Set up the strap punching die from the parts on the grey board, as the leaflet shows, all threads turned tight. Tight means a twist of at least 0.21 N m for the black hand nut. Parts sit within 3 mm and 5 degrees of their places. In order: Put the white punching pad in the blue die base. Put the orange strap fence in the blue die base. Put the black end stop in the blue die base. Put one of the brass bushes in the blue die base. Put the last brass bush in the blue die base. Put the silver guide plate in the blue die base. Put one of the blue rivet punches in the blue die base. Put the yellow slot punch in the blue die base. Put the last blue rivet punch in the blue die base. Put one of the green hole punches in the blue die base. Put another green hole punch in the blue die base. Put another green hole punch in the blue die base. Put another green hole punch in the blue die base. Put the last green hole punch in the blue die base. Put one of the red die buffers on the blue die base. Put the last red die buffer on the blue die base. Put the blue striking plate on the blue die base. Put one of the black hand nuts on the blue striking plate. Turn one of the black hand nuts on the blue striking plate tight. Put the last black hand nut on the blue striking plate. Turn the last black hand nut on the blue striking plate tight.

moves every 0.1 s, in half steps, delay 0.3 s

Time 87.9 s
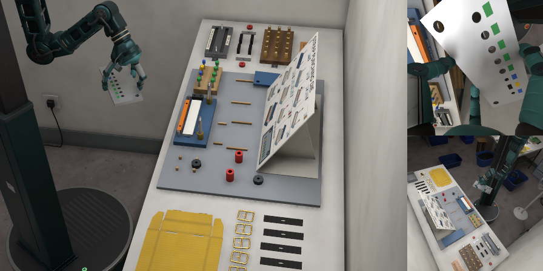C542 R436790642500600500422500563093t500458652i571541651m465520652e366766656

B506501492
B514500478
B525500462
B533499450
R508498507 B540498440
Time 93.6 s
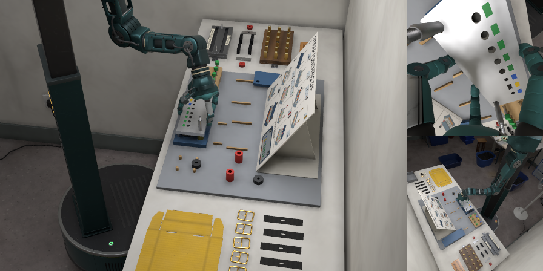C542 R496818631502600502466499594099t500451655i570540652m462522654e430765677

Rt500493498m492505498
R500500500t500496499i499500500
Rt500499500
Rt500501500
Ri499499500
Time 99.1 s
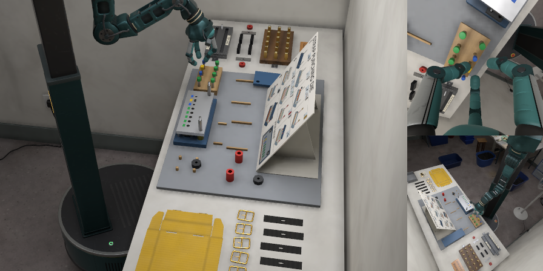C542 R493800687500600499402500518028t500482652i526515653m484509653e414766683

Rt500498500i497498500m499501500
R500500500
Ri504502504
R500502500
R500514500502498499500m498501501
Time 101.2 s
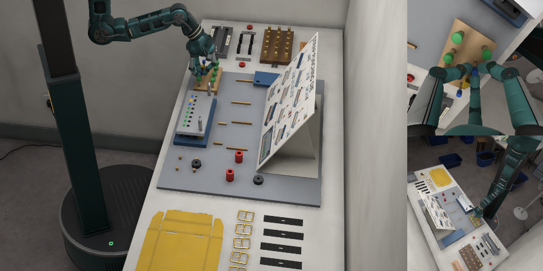C542 R493816688500600500401500516011t500486652i512507652m488507652e410766682

Rt500511494i486492491m514492491
Rt500510495i487492492
hold
hold
R500468500
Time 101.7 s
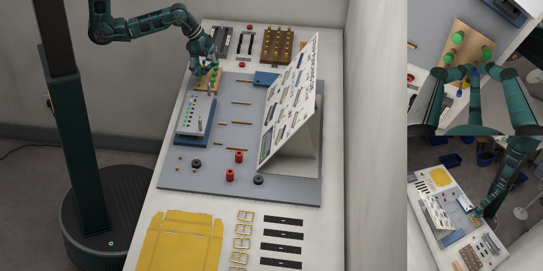C542 R493816688500600500401500516007t500488651i510506651m490506651e410766682

R500436500502502499500
R503420508510512497500
R508420517520524497500
R511434524530536497500
R516452528538544496500
R519458528539548495500
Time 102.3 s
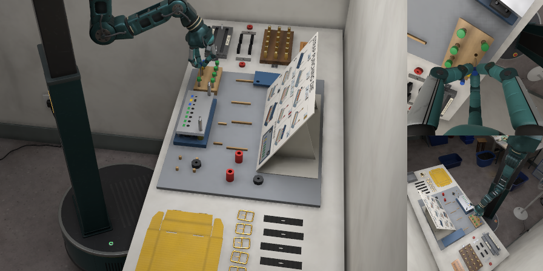C542 R493805689502600504402501520007t500488651i510506651m490506651e412766683

R523458527539548495500
R527454522539546495500
R529452518538546496500
R529452515536546495500
R530452510536546495500
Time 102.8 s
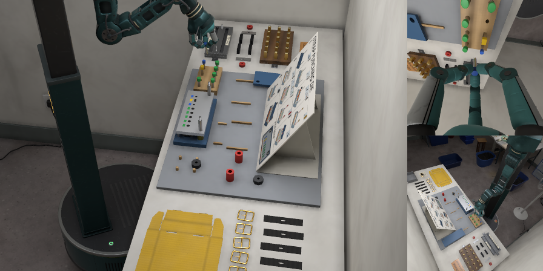C542 R498790697514593534418492556007t500488651i510506651m490506651e417766683

R531450504536546495500
R533450500536544495500
R533452497536542495500
R532454493535542496500
R531456488535542496500
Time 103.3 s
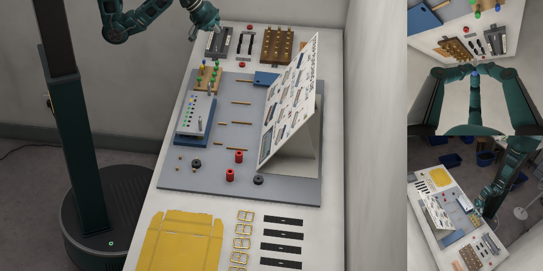C542 R507776701538576553448471580007t500488651i510506651m490506651e423766684

R531456484534542494500
R528458481532540496500
R526462478532540496500
R523464475529538495500
R522466473529538495500
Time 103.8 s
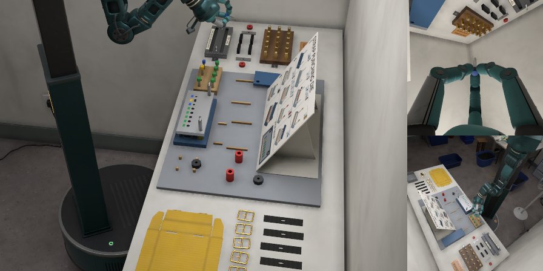C542 R516763698563555554479445581007t500488651i510506651m490506651e428766683

R521468471529538495500i488492492m512492492
R520470470529536495500
R516474468529534495500
R514476466528534497500i488492493m512492493
R512478466528534497500
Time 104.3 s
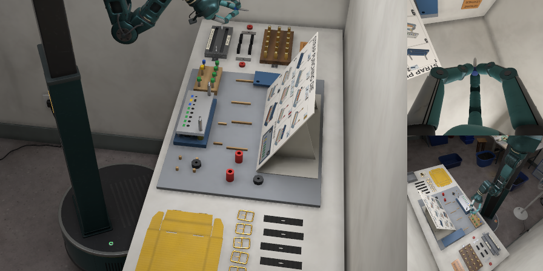C542 R523752691583538540504424565007t500488651i510506651m490506651e431765683

R510482464526534495500
R508486464525534496500i488492492m512492492
R506486465525532496500i488492492m512492492
R505488464525532496500i488492492m512492492
R502490463525532496500i488492492m512492492
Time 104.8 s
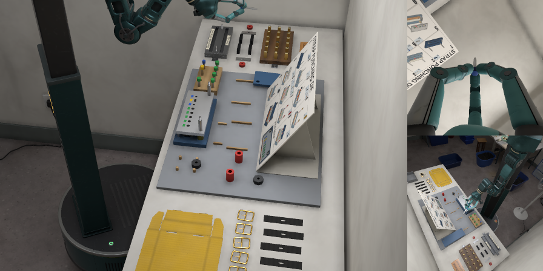C542 R528746681594526519517409539007t500488651i510506651m490506652e434765682

R501492462525532496500i488492492m512492492
R498496461525532496500i488492493m512492493
R496498462525532496500i489492493m512492493
R495500464525532496500i489492493m512492493
R493502465525530496500i488492492m512492492
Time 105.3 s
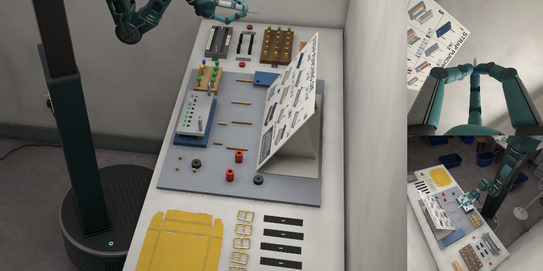C542 R529743670598521495522403510006t500488651i510506651m490506651e435765681

R490504464526532495500i488491492m512492492
R488508464526532495500i489491492m512492492
R486510465525532496500i489491493m512492493
R486510465525532496500i489491493m512492493
R484512467525532496500i489491493m512492493
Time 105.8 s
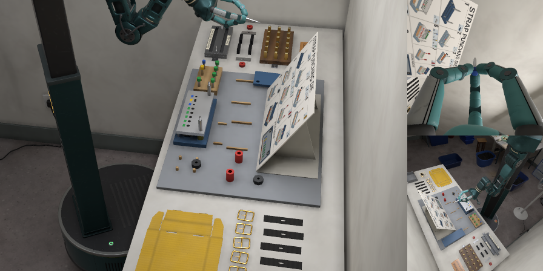C542 R527743659593522471516403480007t500488651i510506651m490506651e435765680

R483516468526532495500i489491493m512492492
R481518469526534495500i489491493m512492492
R478520471528534497500i489491492m512492492
R477524473528534497500i489491492m512492492
R475526474526536495500i489491493m512492493
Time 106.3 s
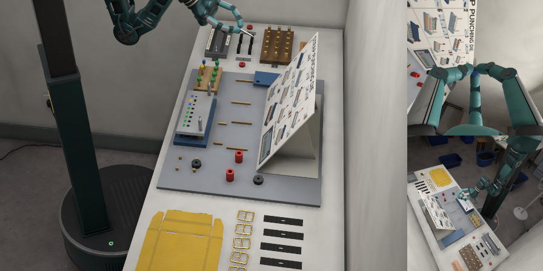C542 R522746649582528450502411454007t500488651i510506651m490506652e433765680

R473528475528536494500i489491493m512492493
R473530478529536495500i489491493m512492493
R471534482530538497500i489491493m512492492
R471536485531538494500i489491493m512491492
R469538486531540494500i489491493m512491492
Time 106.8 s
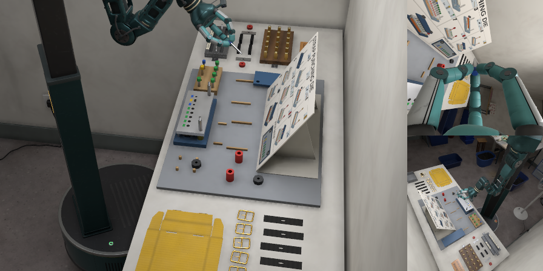C542 R515754641564540434479426436007t500488651i510506651m490506652e431765680

R467540490532540496500i489491493m512492493
R468542494534540494500i489491493m512492493
R468546497534542494500i489491493m512492493
R468548502534544494500i489491493m512491492
R469548506535544493500i489491493m512491492
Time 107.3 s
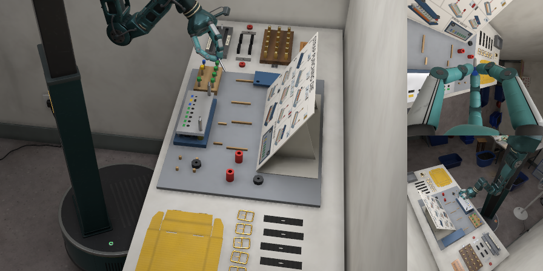C542 R506764637540558429451448430007t500488651i510506651m490506651e428766681

R470548510535544493500i489491493m512491492
R471548515535546493500i489491492m512491492
R473548518538546494500i489491492m512491492
R477548523538546494500i489491493m512491493
R479548526538546494500i489491493m512491492
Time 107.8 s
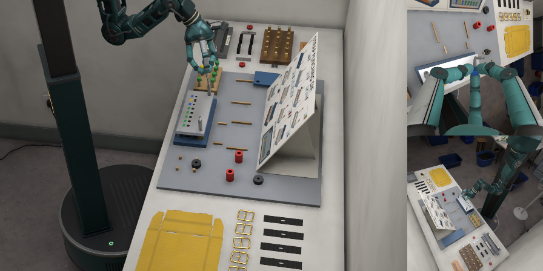C542 R497778638516579440422473444007t500488651i510506651m490506652e423766682

R483546528538548494500i489491493m512491492
R488544530540548492500i489491493m512491492
R492540532540548492500i489491493m511491492
R496536534537546492500i489491493m511491492
R498528527529536495500i489491493m511491493
